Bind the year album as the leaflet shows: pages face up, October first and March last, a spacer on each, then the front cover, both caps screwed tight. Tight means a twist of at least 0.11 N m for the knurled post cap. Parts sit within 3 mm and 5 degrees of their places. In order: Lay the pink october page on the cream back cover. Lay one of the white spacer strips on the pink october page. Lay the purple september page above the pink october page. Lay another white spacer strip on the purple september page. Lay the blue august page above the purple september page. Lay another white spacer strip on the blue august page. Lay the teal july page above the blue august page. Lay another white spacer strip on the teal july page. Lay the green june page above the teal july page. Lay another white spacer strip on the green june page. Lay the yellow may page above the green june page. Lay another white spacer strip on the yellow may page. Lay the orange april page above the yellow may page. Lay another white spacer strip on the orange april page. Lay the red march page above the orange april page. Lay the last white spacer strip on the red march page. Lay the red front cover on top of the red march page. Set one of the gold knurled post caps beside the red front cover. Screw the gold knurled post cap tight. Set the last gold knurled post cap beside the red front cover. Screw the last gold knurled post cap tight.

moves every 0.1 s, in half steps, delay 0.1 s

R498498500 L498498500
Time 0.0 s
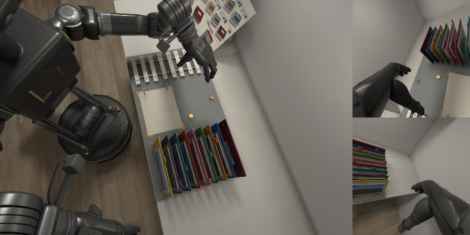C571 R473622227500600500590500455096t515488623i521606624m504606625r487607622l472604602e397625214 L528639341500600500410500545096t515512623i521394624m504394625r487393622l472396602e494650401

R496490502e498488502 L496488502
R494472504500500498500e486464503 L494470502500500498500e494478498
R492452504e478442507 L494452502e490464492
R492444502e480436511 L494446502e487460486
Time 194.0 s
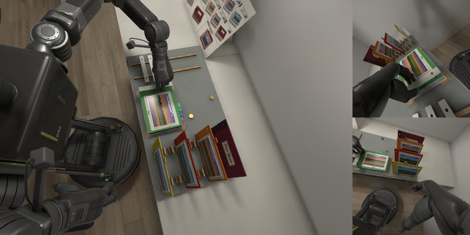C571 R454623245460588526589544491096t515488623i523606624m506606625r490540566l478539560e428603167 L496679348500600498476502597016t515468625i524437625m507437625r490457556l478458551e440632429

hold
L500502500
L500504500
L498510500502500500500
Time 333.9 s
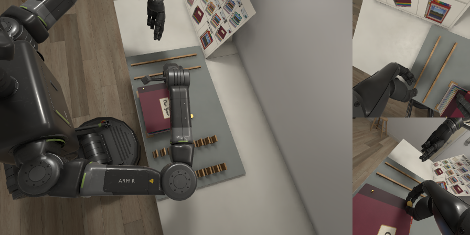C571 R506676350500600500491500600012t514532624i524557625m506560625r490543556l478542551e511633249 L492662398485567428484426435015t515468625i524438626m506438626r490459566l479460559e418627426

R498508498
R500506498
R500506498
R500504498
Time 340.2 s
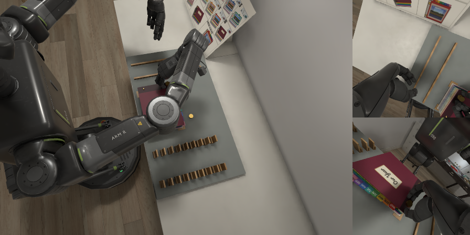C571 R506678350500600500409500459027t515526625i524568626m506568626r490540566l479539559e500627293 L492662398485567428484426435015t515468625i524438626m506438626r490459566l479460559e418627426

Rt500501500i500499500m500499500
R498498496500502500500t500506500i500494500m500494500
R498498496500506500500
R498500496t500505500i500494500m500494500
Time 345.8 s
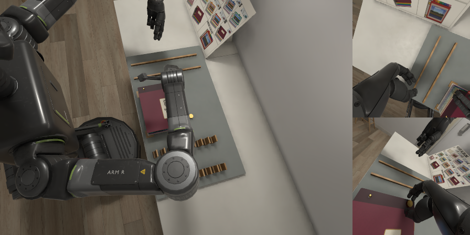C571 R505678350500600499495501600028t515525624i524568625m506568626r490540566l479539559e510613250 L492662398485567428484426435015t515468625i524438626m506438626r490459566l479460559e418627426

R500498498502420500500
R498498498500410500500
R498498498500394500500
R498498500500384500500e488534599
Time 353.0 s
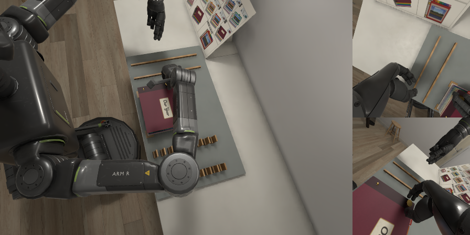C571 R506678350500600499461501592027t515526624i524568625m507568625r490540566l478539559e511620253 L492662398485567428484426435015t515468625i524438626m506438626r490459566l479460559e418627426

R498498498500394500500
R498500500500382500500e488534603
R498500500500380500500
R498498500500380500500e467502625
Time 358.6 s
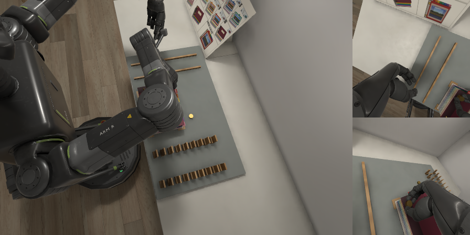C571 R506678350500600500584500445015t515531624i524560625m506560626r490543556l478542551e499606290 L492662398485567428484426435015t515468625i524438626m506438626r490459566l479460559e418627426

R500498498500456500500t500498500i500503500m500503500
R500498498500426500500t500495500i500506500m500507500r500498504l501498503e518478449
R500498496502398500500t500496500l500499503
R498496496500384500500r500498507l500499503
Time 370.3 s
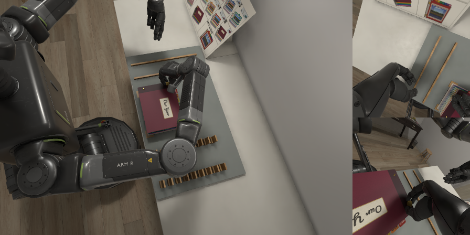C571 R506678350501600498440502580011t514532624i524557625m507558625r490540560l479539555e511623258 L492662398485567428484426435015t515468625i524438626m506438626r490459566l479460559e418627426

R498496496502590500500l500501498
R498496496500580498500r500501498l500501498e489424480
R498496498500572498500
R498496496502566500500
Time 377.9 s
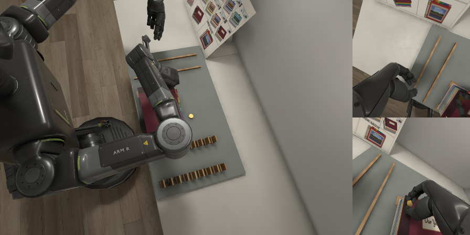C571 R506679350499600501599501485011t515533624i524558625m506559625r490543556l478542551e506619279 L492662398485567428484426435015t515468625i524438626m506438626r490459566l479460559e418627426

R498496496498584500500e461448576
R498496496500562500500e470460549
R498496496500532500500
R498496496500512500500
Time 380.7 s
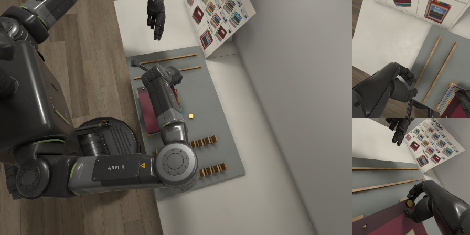C571 R505679350500600498543502590027t515526624i524568625m506568625r490540566l479540559e509607253 L492662398485567428484426435015t515468625i524438626m506438626r490459566l479460559e418627426

R500496498502428502500
R502498500502430502500
R502496500502434500500
R500498498502436500500
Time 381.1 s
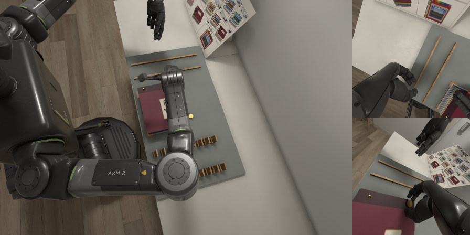C571 R506678350499600499496501600027t515526624i524568625m506568625r490540566l479540559e510612250 L492662398485567428484426435015t515468625i524438626m506438626r490459566l479460559e418627426

R498498498502452500500
R498498498502474500500
hold
hold
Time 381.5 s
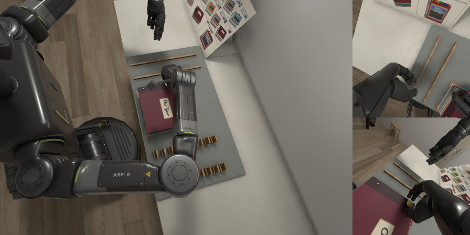C571 R505678350500600500474500596027t515526624i524568625m506568625r490540566l479540559e511618251 L492662398485567428484426435015t515468625i524438626m506438626r490459566l479460559e418627426

hold
R500500496500504500500t500501501i500497500m500497500
R500500496500508500500t500503501i500495500m500495500
Rt500504500i500495500m500495500
Rt500506500i500495500m500495500
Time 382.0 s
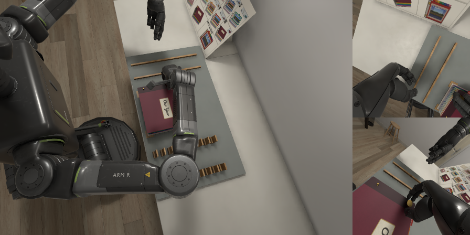C571 R506679350499600500477500597022t515528625i524564625m506564625r490540566l479540559e510617250 L492662398485567428484426435015t515468625i524438626m506438626r490459566l479460559e418627426

Rt500505500i500495500m500495500
Rt500505500i500495500m500495500
Rt500500499m500500499
Rt501510497i499496498m500495497r500500499
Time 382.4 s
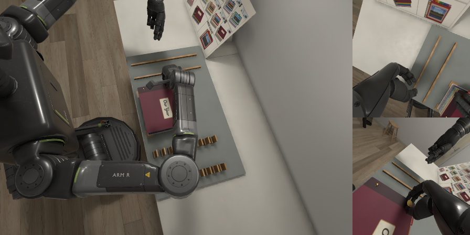C571 R506678350500600500477500597013t515532625i524560626m506560626r490540566l479540559e510617250 L492662398485567428484426435015t515468625i524438626m506438626r490459566l479460559e418627426

Rt502520493i498492496m500491495r500500497l500500497
R498498498500502498500
R498498498500510498500t502517494m499492497r500500497
R498496498500522500500r500500497l501500498
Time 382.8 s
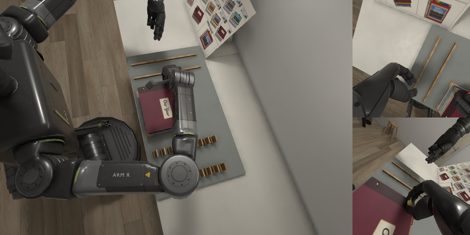C571 R506679350500600499480501598011t515534624i524559625m506560625r490540563l479540556e510616250 L492662398485567428484426435015t515468625i524438626m506438626r490459566l479460559e418627426

R500496498500540500500l501501498
R500498498500556500500r500500497l500501498
R500498498500564500500t504517494i498492497m500490496l500500498
R500498498500568500500t506520493i498491497m500488495r500501497l500500498
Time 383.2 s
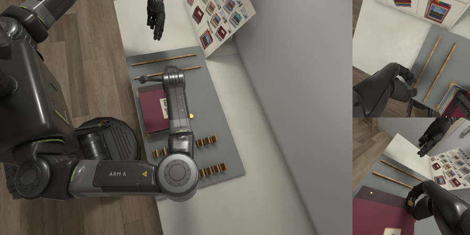C571 R505679350500600499514501599010t512534624i524559625m506561625r490540559l479540554e509609250 L492662398485567428484426435015t515468625i524438626m506438626r490459566l479460559e418627426

R500498498500568500500t507522492i498489497m500487494l500501498
R500498498502566500500t508523491i498489496m499486493l500501498
R500498498502556500500t510524491i497489496r500501499e497492528
R500496496500542500500m498485493l500501499
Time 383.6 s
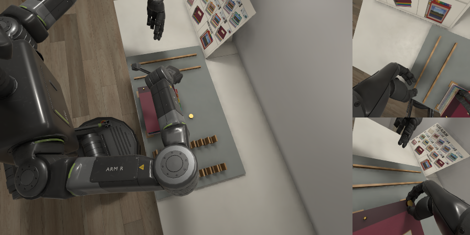C571 R505679350500600500555500584010t510534624i524557625m506561625r490541557l478541551e508606255 L492662398485567428484426435015t515468625i524438626m506438626r490459566l479460559e418627426

R500496498498522500500
Rr499501499
R502496496500502500500
hold
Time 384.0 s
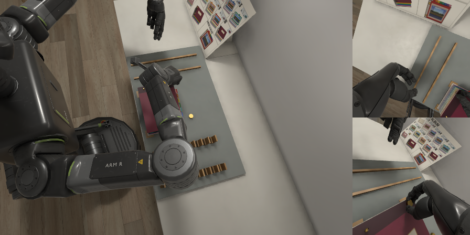C571 R505679350500600500562501578009t513535624i524558625m505560625r490542556l478542551e508605257 L492662398485567428484426435015t515468625i524438626m506438626r490459566l479460559e418627426

hold
R500498498
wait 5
Rt509523491r500501500
hold
Rt506517494i498493497m500490496
R500498496500498500500t501505499i499498499m500497499
R502498496500496500500t499500500i500501500m500501500r500499500
R502498496500496500500t499499500i500501500m500501500
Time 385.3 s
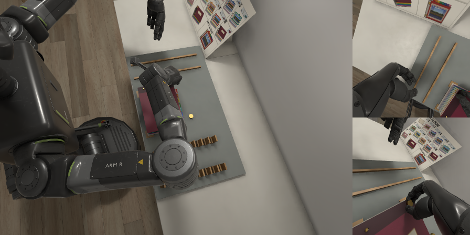C571 R505679350500600500561500579012t514534624i524559625m505562626r490542556l478542551e508605257 L492662398485567428484426435015t515468625i524438626m506438626r490459566l479460559e418627426

Rt500499500i500502500m500501500
Rt500498500i500502500m500502500
Rt500494500i500506500m500506500r500500502l500499501
Rt501492500i499508500m501505500r500500504l500498503
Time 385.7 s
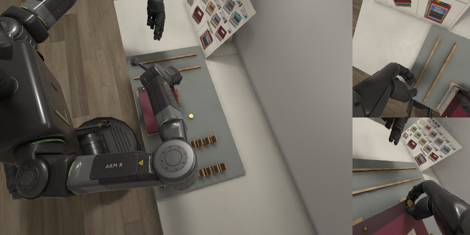C571 R506679350500600499561501580018t514531624i524563625m505565626r490542557l478542551e508605256 L492662398485567428484426435015t515468625i524438626m506438626r490459566l479460559e418627426

Rt501492500r500499503l501498506
Rt501497500i500502500r500499506l500499504
Rt501501500l500500502
Rm501501500r500500504l500500502
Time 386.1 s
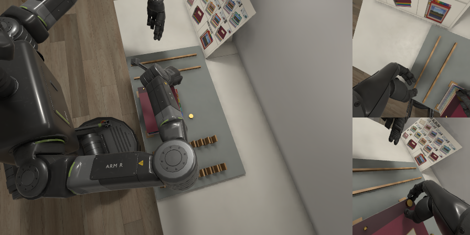C571 R506679350500600499561501580028t515525624i524568625m506567625r490540563l478540556e508605256 L492662398485567428484426435015t515468625i524438626m506438626r490459566l479460559e418627426

R498498498r500500502
Rr500500502
Rl501500501
R498498498
hold
Rl500499501
R498498498500490500500
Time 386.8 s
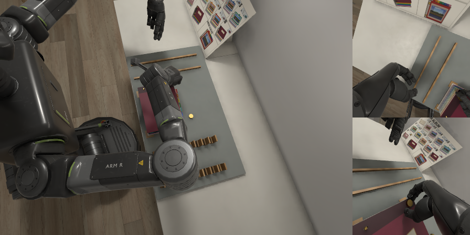C571 R505679350500600499561501580027t515526624i524568625m507568625r490540566l479540559e508605256 L492662398485567428484426435015t515468625i524438626m506438626r490459566l479460559e418627426

R498498498500474500500
R500498498500454500500
R500498496500436500500e499494478
R500498496502430500500
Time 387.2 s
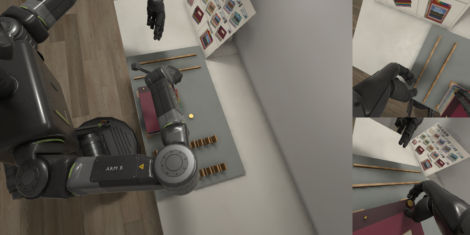C571 R505679350500600499535501594027t515526624i524568625m507568625r490540566l478539559e508605253 L492662398485567428484426435015t515468625i524438626m506438626r490459566l479460559e418627426

R500496498502430500500m499500500
R498498500502432500500e513560483
R500498500502440500500e514576491
R500500496500450500500
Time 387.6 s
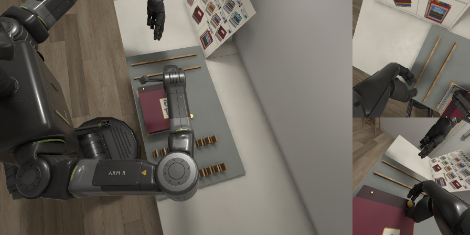C571 R505679350500600500489500599027t515526624i524568625m506568625r490540566l478539559e510614250 L492662398485567428484426435015t515468625i524438626m506438626r490459566l479460559e418627426

R498498496500466500500
R496498498500484500500
Rm501500500
R500498498
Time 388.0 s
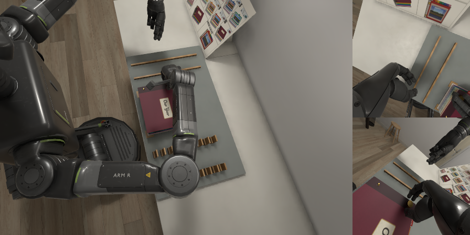C571 R505678350500600500474500597027t515526624i524568625m506568625r490540566l478539559e511618250 L492662398485567428484426435015t515468625i524438626m506438626r490459566l479460559e418627426

hold
Rt500504500i500497500m500496500
R500498498500504500500t500505500i500496500m500495500
R502498498500506500500t500505500i500496500m500495500
Rt500504500i500496500m500495500
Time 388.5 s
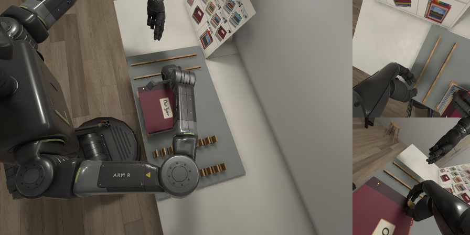C571 R506679350500600500476500597018t515530624i524564625m507563625r490540566l478539559e511618250 L492662398485567428484426435015t515468625i524438626m506438626r490459566l479460559e418627426

Rt500504500i500496500m500495500
Rt500504500i500496500m500499500
Rt499500500i500496500
Ri500495500
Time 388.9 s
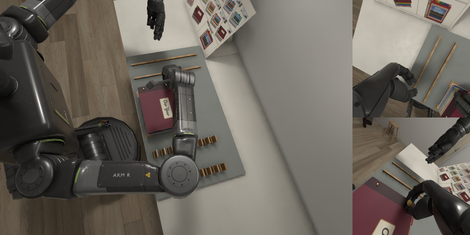C571 R506679350500600500477500597014t515532625i524560625m507562626r490540566l478539559e511618250 L492662398485567428484426435015t515468625i524438626m506438626r490459566l479460559e418627426

Rt500508498i499498499m499495498r500500499
Rt502519494i498494497m499490496r500500497l501501498
R500498498500504500500t502520493i498493497m499490496
R498498498500514500500r500500497l501500497
R498498498502528500500i498492497m500491496r500500497l500500498
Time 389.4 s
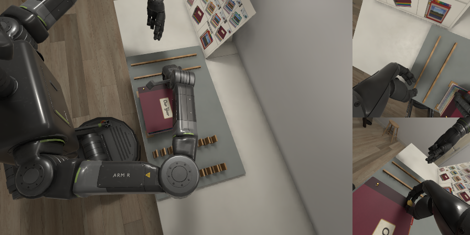C571 R506679350500600499479501598010t515534624i524559625m506560625r490540564l479540557e511617250 L492662398485567428484426435015t515468625i524438626m506438626r490459566l479460559e418627426

R500498498500546500500t502519493m500490496r500500497l500500498
R500496500500562500500r500500497l500500498
R500498500500570498500t504519493i499491497r500500497l501501498
R500498498500568498500t506521492i498491497m499488495l501501498
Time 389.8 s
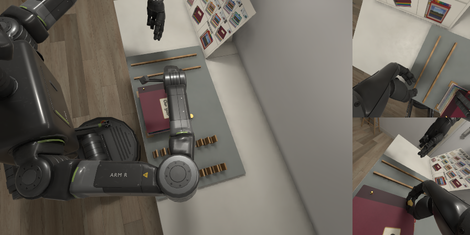C571 R505679350500600500513501599010t512535624i523558625m506561626r490540560l479540555e509609250 L492662398485567428484426435015t515468625i524438626m506438626r490459566l479460559e418627426

R502498498500556500500t509524491i498491497m499486494r500501498l500501498
R504496498502540500500t510525490m499486493r500501498l500500498
R504496498502522500500t511525490l500501498
Rt512525490r499501499l500501499
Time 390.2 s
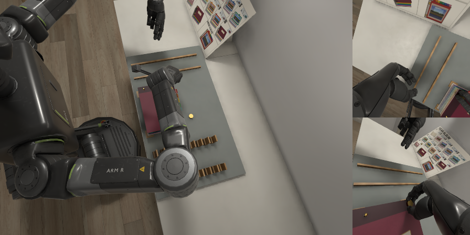C571 R505679350500600500545500589009t509535624i524557625m505561626r490541557l479541552e509608253 L492662398485567428484426435015t515468625i524438626m506438626r490459566l479460559e418627426

Ri497491496
hold
R500498498500500500500t513525490r500501499
hold
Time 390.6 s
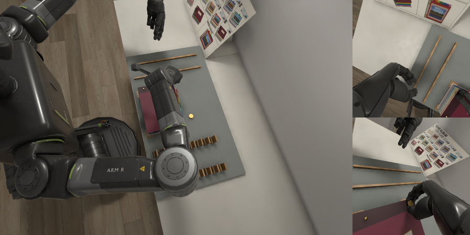C571 R505679350500600501546500589009t510535624i523557624m505561625r490542556l478542551e509608253 L492662398485567428484426435015t515468625i524438626m506438626r490459566l479460559e418627426

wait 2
Rt514525490
R500498498500500500500
Rt515526489
hold
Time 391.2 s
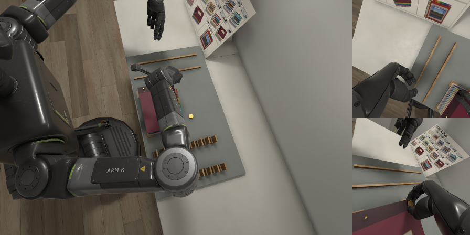C571 R505679350500600501545499589009t511535624i524557624m505561625r490542556l478542551e509608253 L492662398485567428484426435015t515468625i524438626m506438626r490459566l479460559e418627426

hold
R502498498500500500500t510516495i499494498m500491497
R504496498498498500500t501503500i500499500m500498500
Rt500499500i500501500m500501500
Rt500499500i499501500
Rt501499499i499502499m500502499
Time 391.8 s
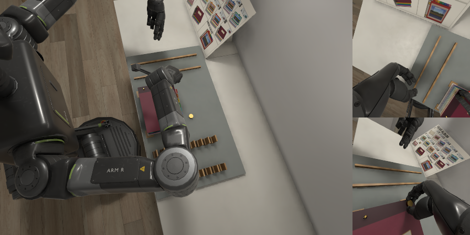C571 R505679350500600500544500590013t510533624i524559625m505562626r490542556l478542551e509607253 L492662398485567428484426435015t515468625i524438626m506438626r490459566l479460559e418627426

Rt501498500i499502500m500503500
Rt502493500i500507500m500507500r500499502l500499501
Rt503493500i500508500m501504500r500499504l501497503
Rt503496500i500505500r500497505l500498505
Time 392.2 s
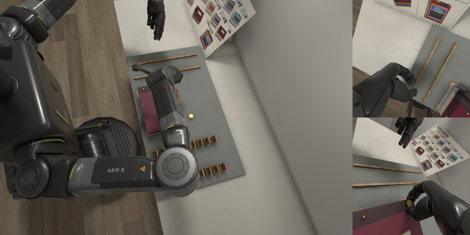C571 R506678350500600500545500589023t512528624i524565625m505567625r490542557l478541552e509607253 L492662398485567428484426435015t515468625i524438626m506438626r490459566l479460559e418627426

Rr500499506l500499503
R500494498t501498500i500501501m501502500l500500502
R500484496r500501503l501500502
R508474488500496500500t501499500i500501500r500500502
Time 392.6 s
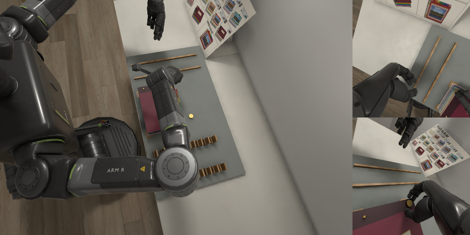C571 R506678350500600500545500589029t514525624i524569625m506569625r490540564l478539556e509607252 L492662398485567428484426435015t515468625i524438626m506438626r490459566l479460559e418627426

R517468475500490500500r500500502l500500502
R532472459500484500500l500500502
R546480442500476500500
R557490430500472500500e495516422
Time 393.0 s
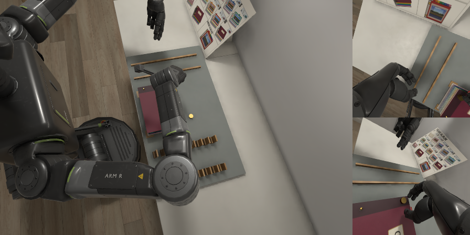C571 R510673344500600499537501593031t515524624i524570625m507570625r490540566l478539559e508606243 L492662398485567428484426435015t515468625i524438626m506438626r490459566l479460559e418627426

R565496421502468500500e493528422
R567504419502466500500e491536426
R563508424500466500500
R552522434500472500500
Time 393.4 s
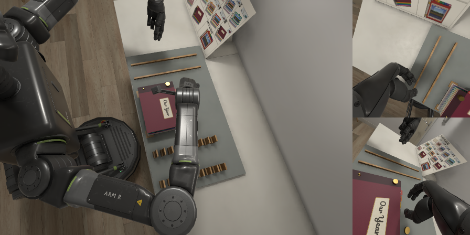C571 R524672329500600501516499599031t515524624i524570625m507570625r490540566l478539559e506612228 L492661398485567428484426435015t515468625i524438626m506438626r490459566l479460559e418627426

R544536446500478500500
R533542461500484500500
R521546473
R509540484498496498500
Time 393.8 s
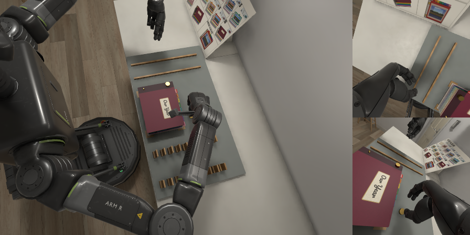C571 R532680319499600501502499600031t515524624i524570625m507570625r490540566l478539559e506621223 L492662398485567428484426435015t515468625i524438626m506438626r490459566l479460559e418627426

R506528492500498498500
R502516494
hold
hold
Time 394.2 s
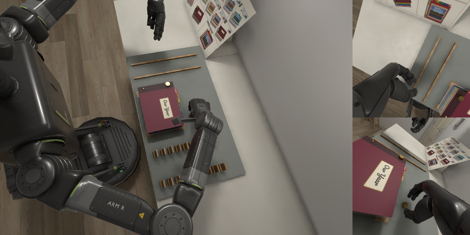C571 R534686317500600500500500600031t515524624i524570625m507570625r490540566l478539559e506623222 L492662398485567428484426434015t515468625i524438626m506438626r490459566l479460559e418627426

R498498500
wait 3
R498498500
R498500500
R498504500
R500506502
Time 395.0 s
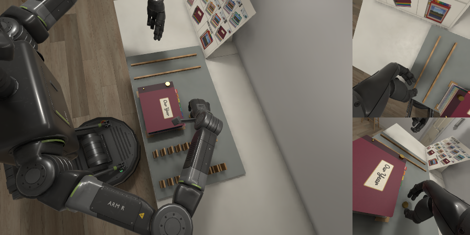C571 R533686317500600500500500600031t515524624i524570625m507570625r490540566l478539559e506623223 L492662398485567428484426435015t515468625i524438626m506438626r490459566l479460559e418627426

R500508502498500500500e502498508
R498508502e502496508
R498508500
R498508500
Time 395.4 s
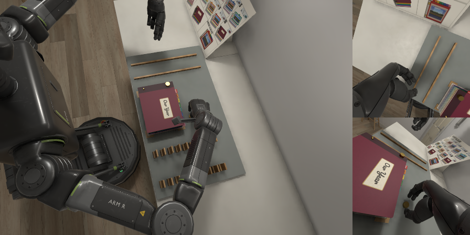C571 R534688317500600500500500600031t515524624i524570625m507570625r490540566l478539559e506623224 L492662398485567428484426435015t515468625i524438626m506438626r490459566l479460559e418627426

R500506500
R500506500
R498506498
R498506500
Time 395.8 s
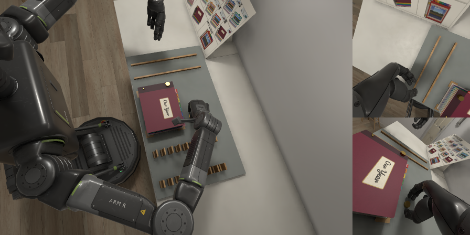C571 R534690318500600500500500600031t515524624i524570625m507570625r490540566l478539559e506624224 L492662398485567428484426435015t515468625i524438626m506438626r490459566l479460559e418627426

R498506500
R498506500
R498506498
R498506498
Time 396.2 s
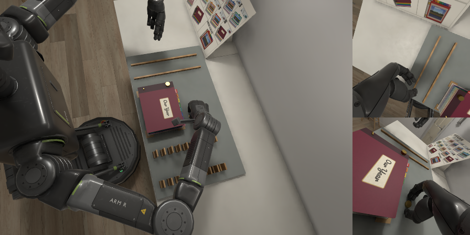C571 R534692318500600500500500600031t515524624i524570625m507570625r490540566l478539559e506625224 L492662398485567428484426435015t515468625i524438626m506438626r490459566l479460559e418627426

R498506498
R498498500
R498498498
hold
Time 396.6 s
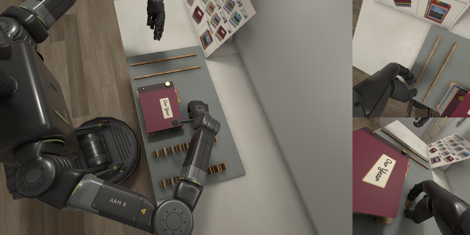C571 R534692318500600500500500600030t515524624i524569625m507569625r490540566l478539559e506625225 L492662398485567428484426435015t515468625i524438626m506438626r490459566l479460559e418627426

hold
Rm499501500
hold
Rm500499500
R500498498t500504500i500496500m500495500
R500498496500498500500
R500500496t500504500i500496500m500495500
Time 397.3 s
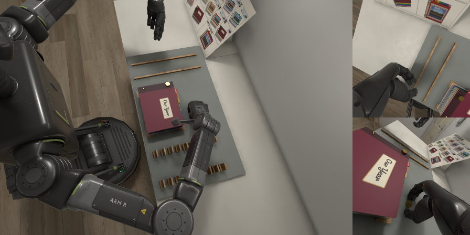C571 R534692317500600500500500600026t515526624i524568625m506567625r490540566l478539559e506625224 L492662398485567428484426435015t515468625i524438626m506438626r490459566l479460559e418627426

Rt500503500i500496500m500495500
Rt500503500i500495500m500495500
Rt500504500i500495500m500495500
R498502498i500494500m500495500
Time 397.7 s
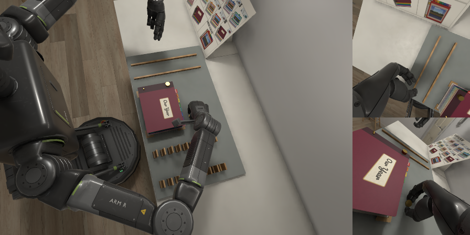C571 R534692317500600500500500600018t515530624i524564626m506561625r490540566l478539559e506625224 L492662398485567428484426435015t515468625i524438626m506438626r490459566l479460559e418627426

Rt500499500i500493499m500497500
R498502496500500500500i500492499m500500499
Ri499492499
Rt500501500i499497500m500499500
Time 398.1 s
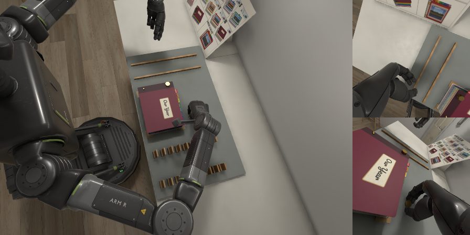C571 R534692317500600500500500600016t515529624i525559626m506559625r490540566l478539559e506626224 L492662398485567428484426435015t515468625i524438626m506438626r490459566l479460559e418627426

Rt500506499i499497499m500497500
Rt501510498i499495498m500495499r500500497l500500498
Rt501512497i498493497m500494497l501500497
R498498498r500500497
